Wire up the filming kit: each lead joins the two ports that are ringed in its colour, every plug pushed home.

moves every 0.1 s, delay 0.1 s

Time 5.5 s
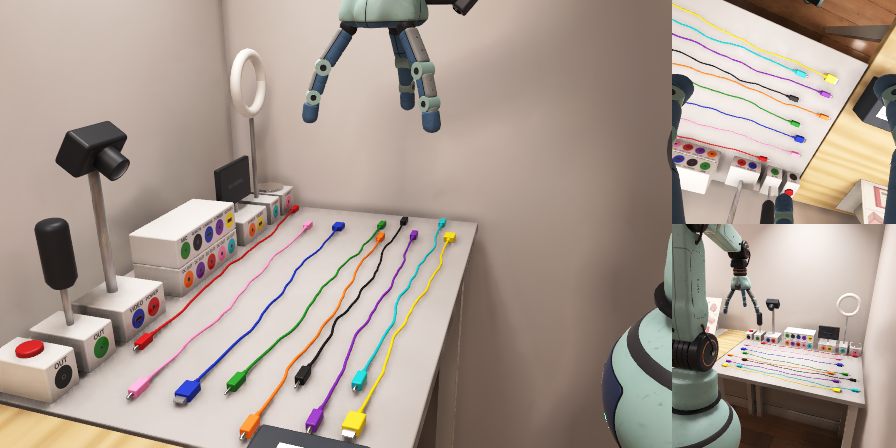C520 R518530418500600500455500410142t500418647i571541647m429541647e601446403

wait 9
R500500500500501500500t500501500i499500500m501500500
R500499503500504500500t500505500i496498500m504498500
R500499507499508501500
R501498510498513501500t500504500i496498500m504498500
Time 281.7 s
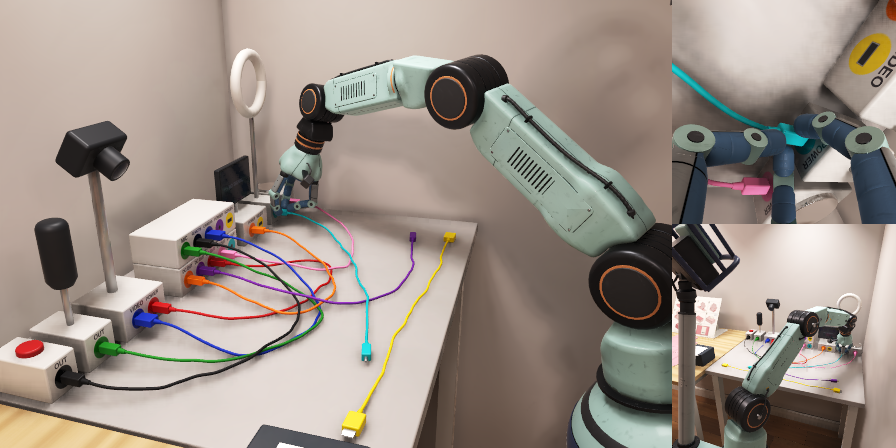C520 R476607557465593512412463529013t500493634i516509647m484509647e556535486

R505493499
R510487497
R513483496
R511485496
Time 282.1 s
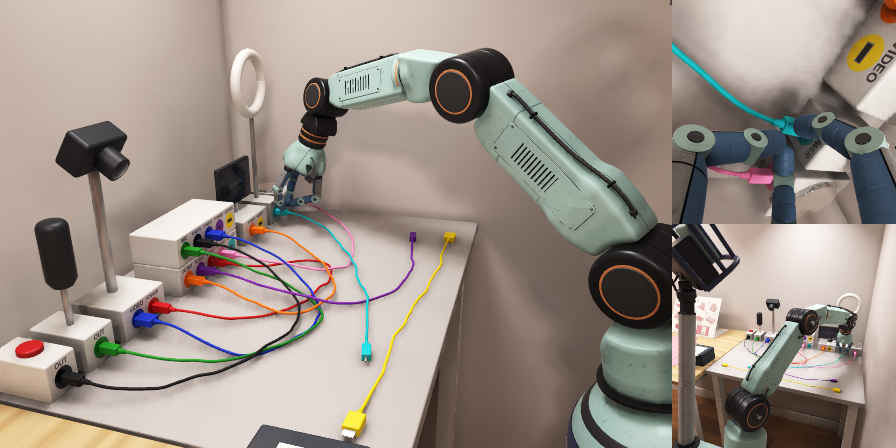C520 R478603556465593512412463529012t500493634i515509647m485509647e558532485

R507491497
hold
hold
hold
R503496491500496500500t500487504i489494488m511494488
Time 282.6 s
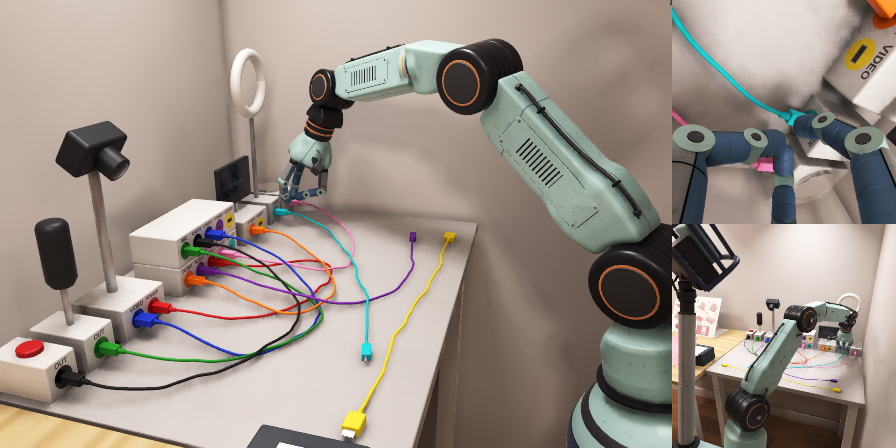C520 R481600555465593512412463529012t500493634i515508647m485509647e560529483

R505490481500491501500t500471503i488494486m512493486
R508484470500487502500t500474502i491495488
R511481462500484502500t500485499
R512481456500481501500t500496498
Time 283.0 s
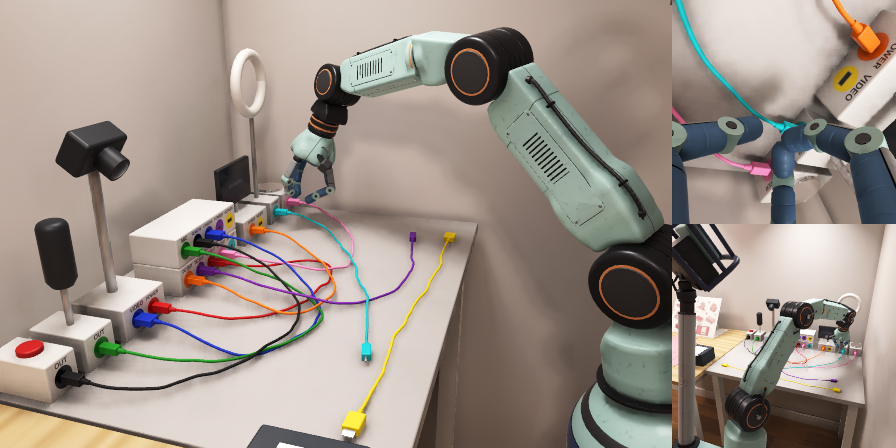C520 R483596548462592508410461519014t500469637i506503635m494502635e563523478

R512485455500481501500t500501497m503500498
R512490455499481501500t500504496
R512493454499481502500t500505497
R512495453499481502500t500504498
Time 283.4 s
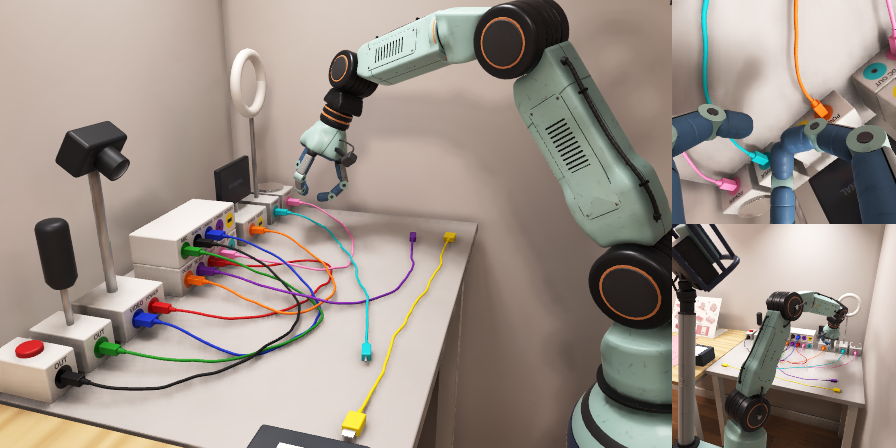C520 R488589528459591498409459493015t500467634i507502634m494502634e571513467

R512495453499481501500
R511495453498481501500
R511495452498481501500
R511496453499481501500t500499501
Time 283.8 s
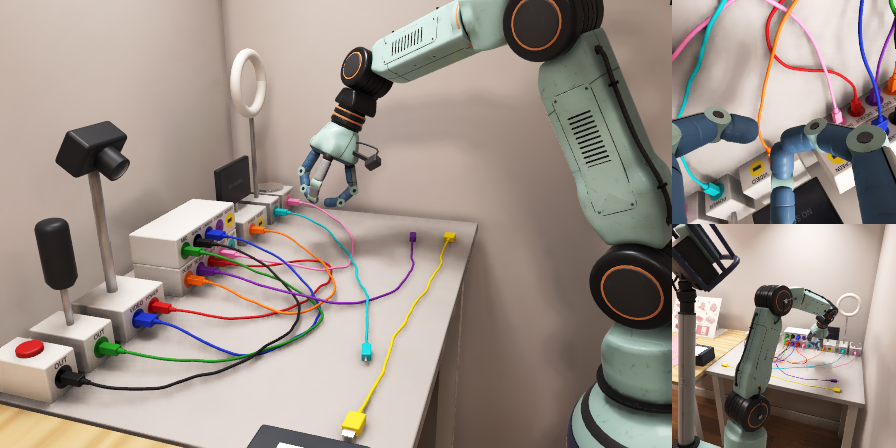C520 R493587507459590485416456469013t500471632i507502634m494502634e578507457

R510497453498481502500t500502500i490496492m510496492
R508498452498480502500t500501500i497500498m503500498
R507499452498480501500i497500499
R506500452498481501500
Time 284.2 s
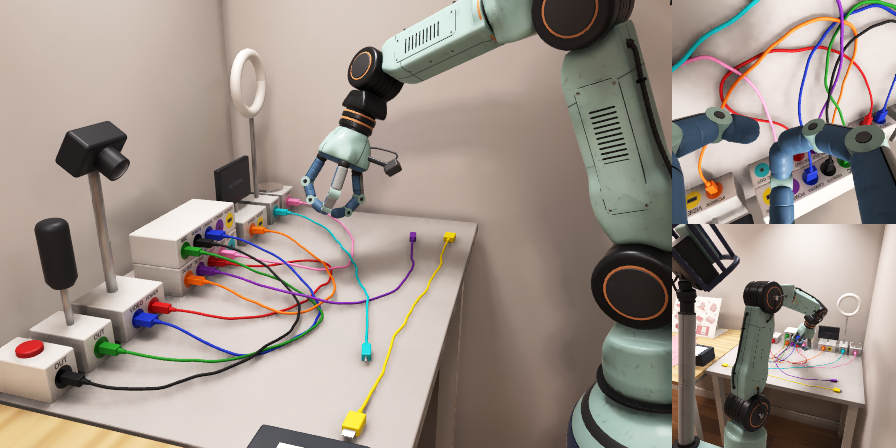C520 R498585486462588473429453447011t500472633i506501633m494501633e584503449

R505500452498482501500
R505500451498481501500i498500499m502500499
R505500453498481501500
R506503454498481501500t500499501i494497495m507498495
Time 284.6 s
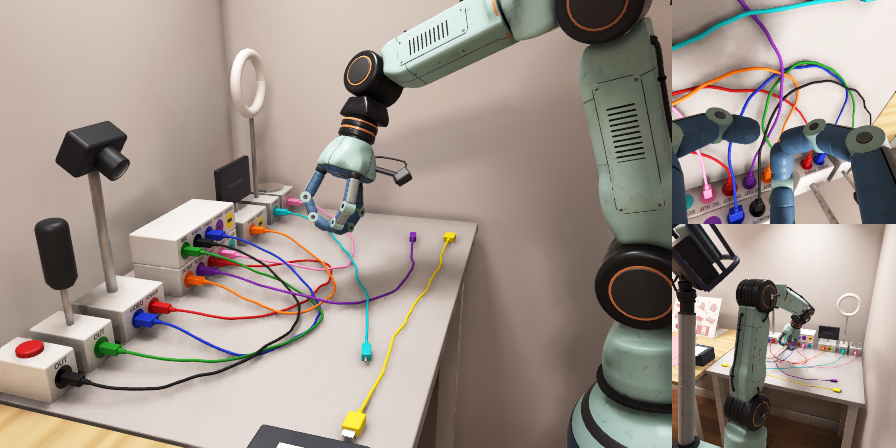C520 R501585465470587461447451430012t500472633i506502634m493502634e589501445

R508507455497481500500t500508496i483491484m518491483
R512515459497481500500t500517490i475487471m525487470
R515522464498481501500t500519488i474488468m526488467
R518527465498481501500t500500505i500507503m500507503
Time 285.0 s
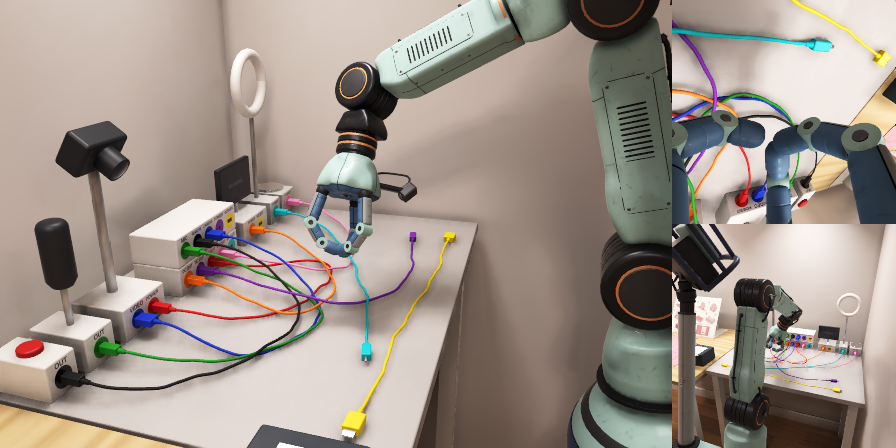C520 R505589445482586452469449420007t500480629i505495630m495495630e590501444

R518527467497482500500t500503505i501508504m499509504
R514522475498486500500m499508503
R509515483499491500500t500506501i501503501
R504507492499496500500t500506500i500501500
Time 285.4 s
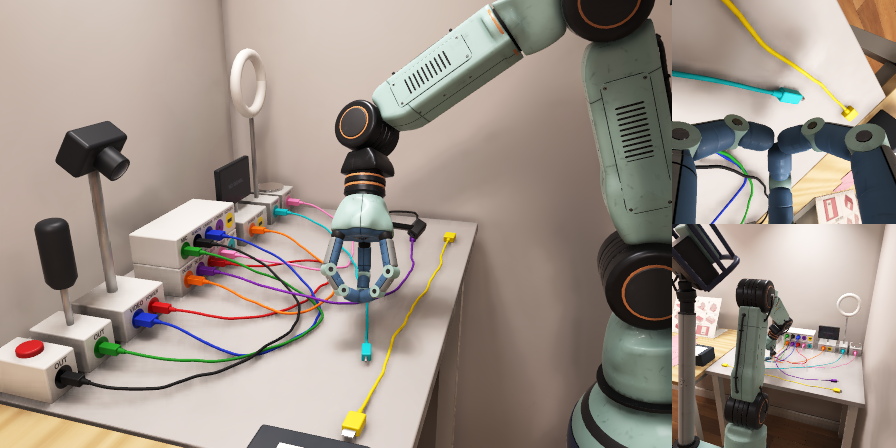C520 R512600431494584446491446416004t500484632i506501633m493501633e588502445

Rt500506500
R500500500t500505500
Rt500505500
Rt500505500i496498503m504498503
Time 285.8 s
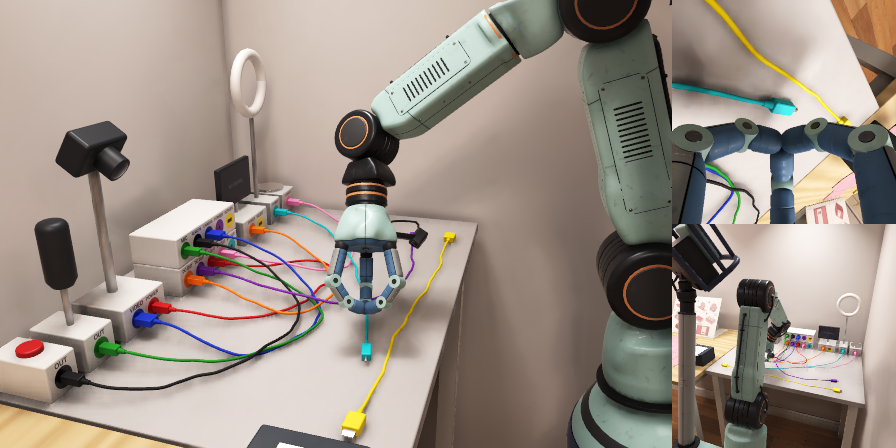C520 R513601429496584446494445416001t500490633i507502633m493503633e587502445

Ri502502505m498502505
Ri503502506m497502506
Ri505503506m495503506
Rt500502498i505503506m495502506
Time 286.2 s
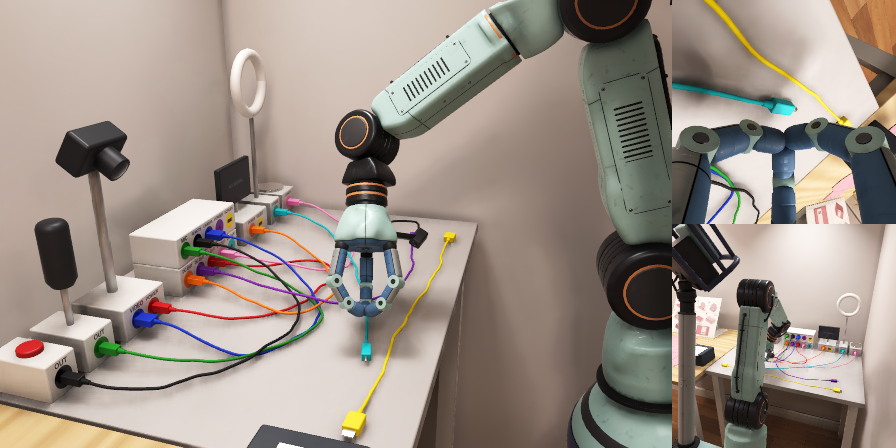C520 R513601429496584446494445416001t500493634i508504638m492505638e587502445

Ri505503505m495503505
Ri503502504m497502504
hold
hold
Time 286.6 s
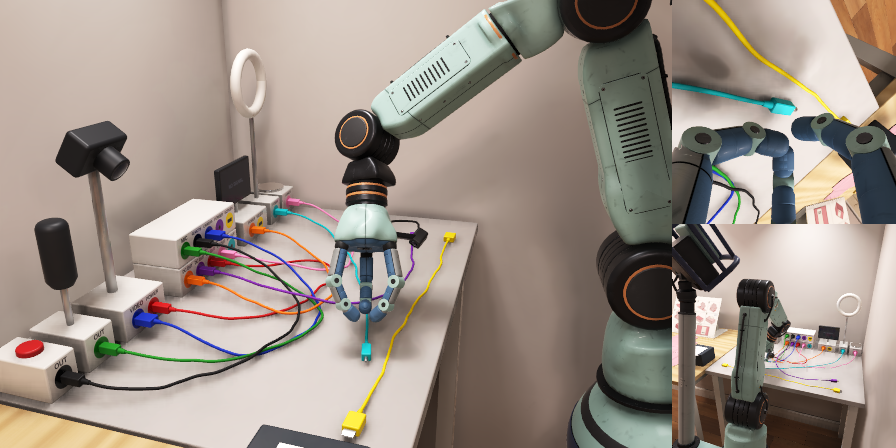C520 R513601429496584446494445416009t500495632i514508645m486508645e587502445

hold
hold
hold
R501506498500499500500
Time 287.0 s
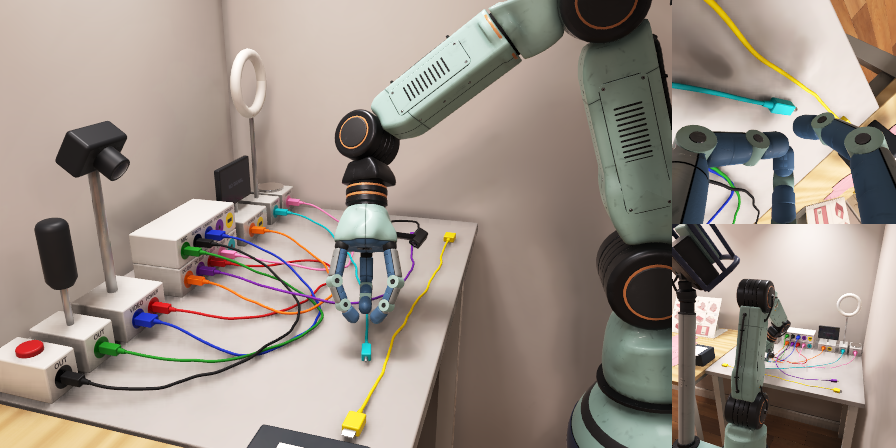C520 R513601429496584446494445416010t500495632i515508646m485508646e587502445

R501514495
R501521494500499500500
R501524494
R500518495
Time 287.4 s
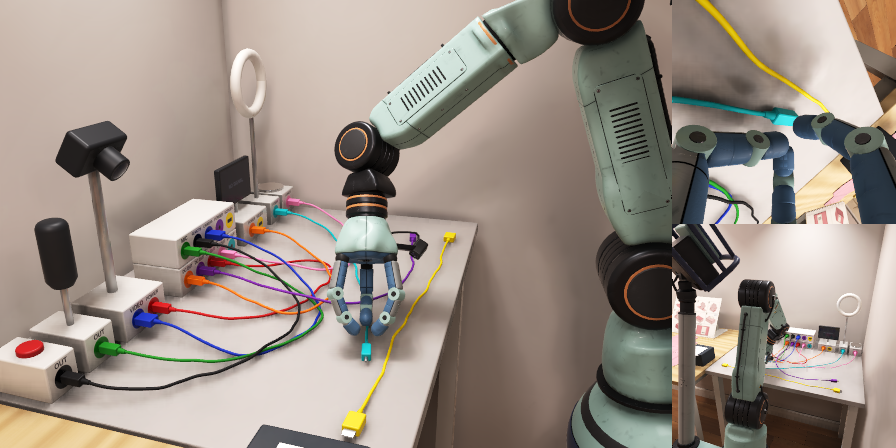C520 R514607427497584445495445416010t500495632i515508646m485508646e584503446

R500509496
R500503498
R500501499
hold
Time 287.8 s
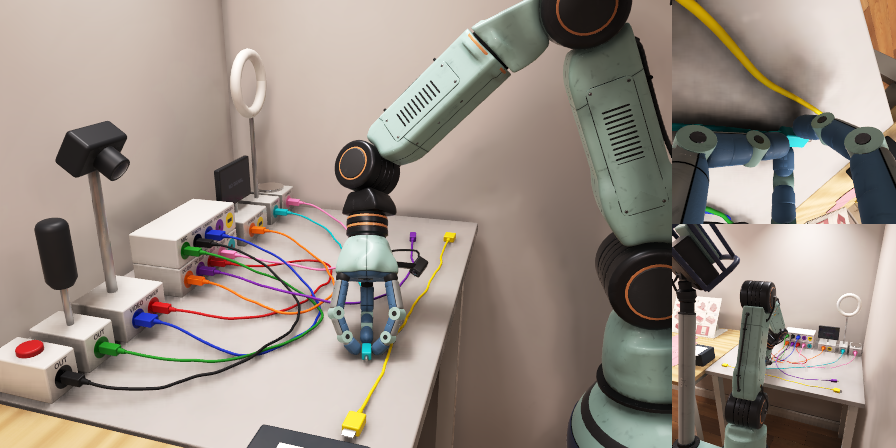C520 R514612426497584446495445416010t500496632i515508646m485508646e581504446

hold
Ri490495499m510495499
Ri483491492m517491492
Ri481490490m518490490
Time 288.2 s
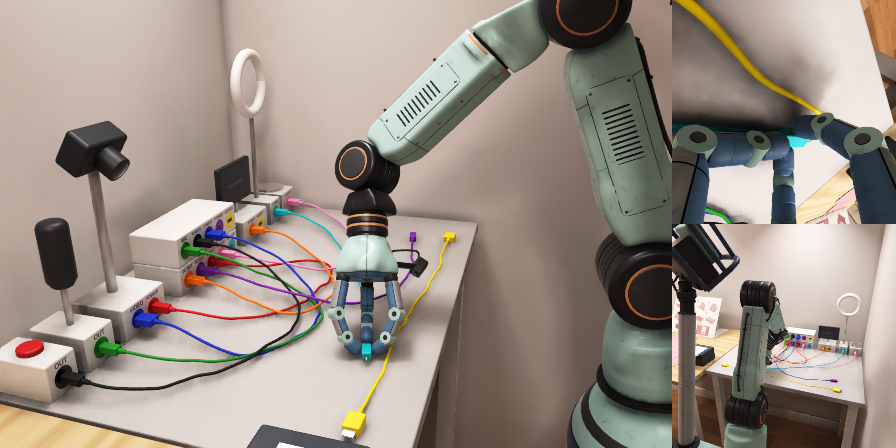C520 R514612426497584446495446416008t500496632i514508647m486507646e581504446

Ri480489487m520489487
Ri481491488m519491488
hold
Rt500501500
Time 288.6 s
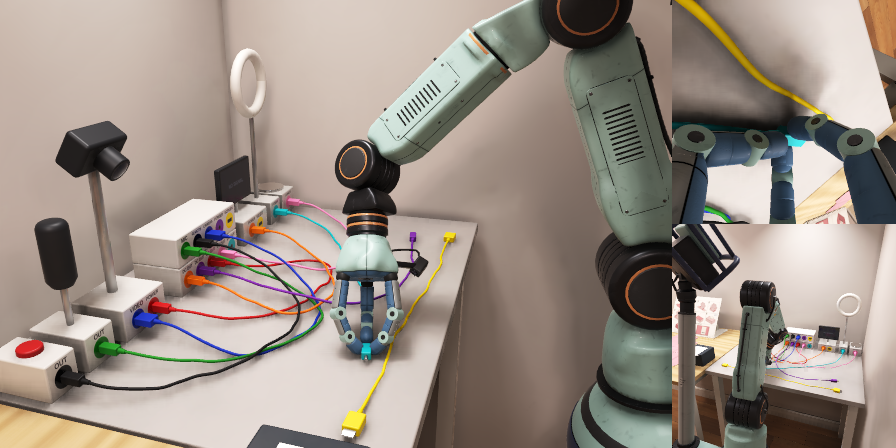C520 R514612426497584446495445416005t500494632i512505646m488505646e582504446

R500502500
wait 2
R500491502
R500479506501502500500
R496473513501508500500
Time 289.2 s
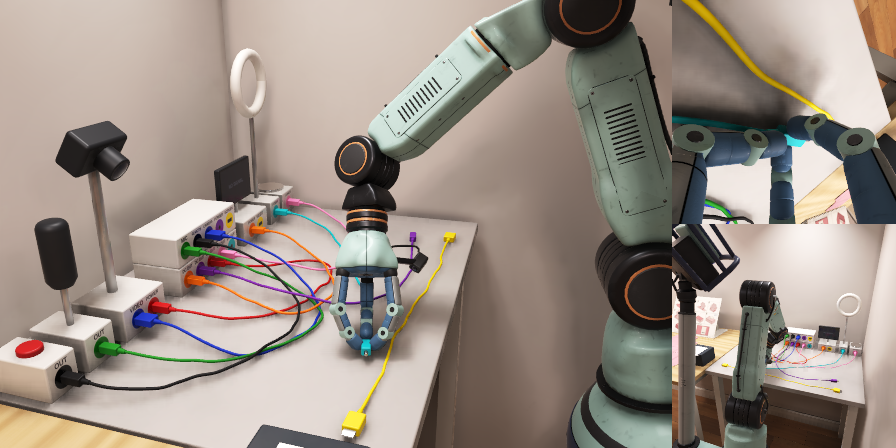C520 R514609426496584446495446416005t500494633i512504646m488504646e582503446

R492473520500514499500
R488476524500517500500
R487480525501518500500
R487482525501518500500
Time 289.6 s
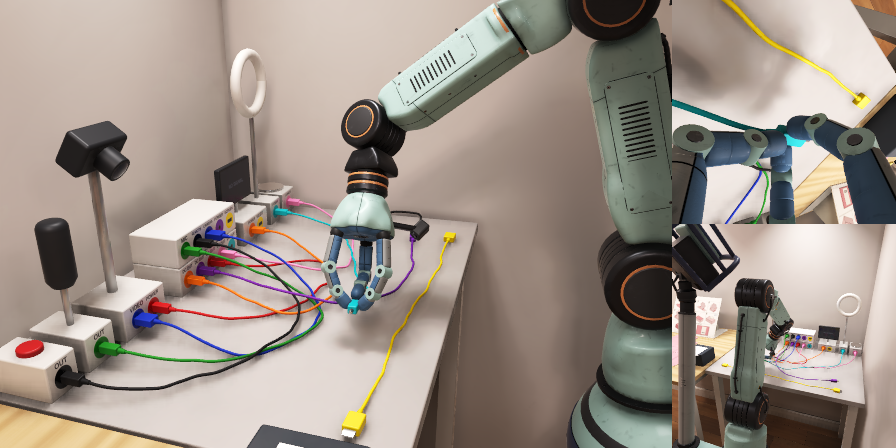C520 R510598435485584448478446419005t500493633i512504646m488504646e590501444

R487482525501519500500
R487482525501519500500
R486482525501519499500
R486484526501519499500
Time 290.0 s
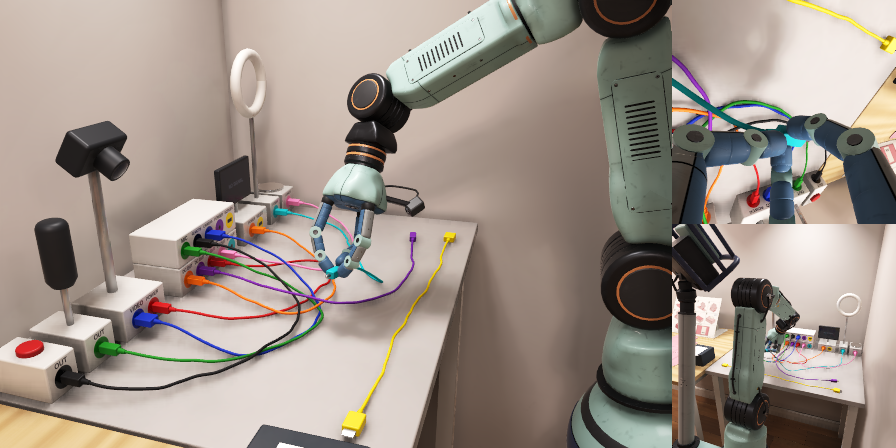C520 R503590446472585455455447428005t500493633i512504646m488504646e593500443

R486488526501519500500
R485493527500519500500
R484497528500518500500
R484499529501519500500
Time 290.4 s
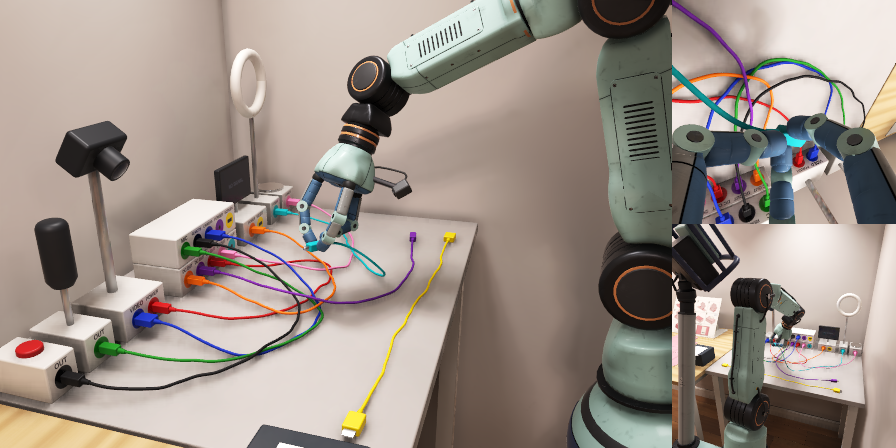C520 R497585458462585465436448443005t500493633i512504646m488504646e593500443

R484500529501519500500
R484500529501519499500
R483500530501519499500
R484501528501519500500
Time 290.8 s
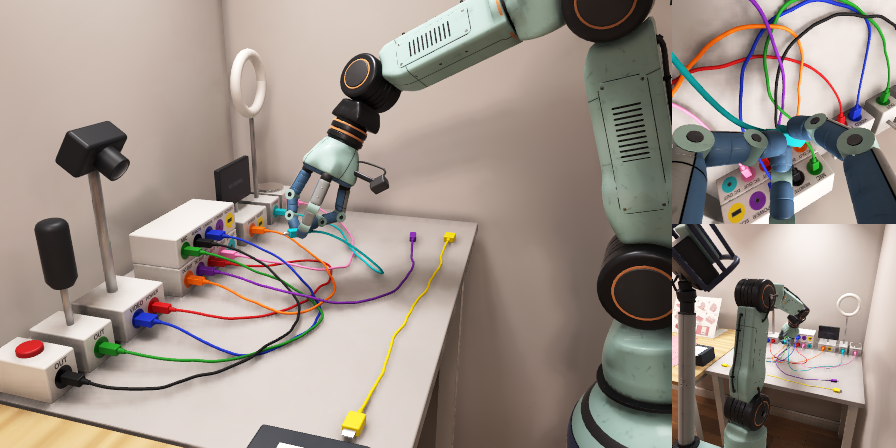C520 R489585471455586478422449463005t500493633i512504646m488504646e589501445

R484503528501519500500
R484508527501519500500
R485514525500519499500
R486517524500518499500
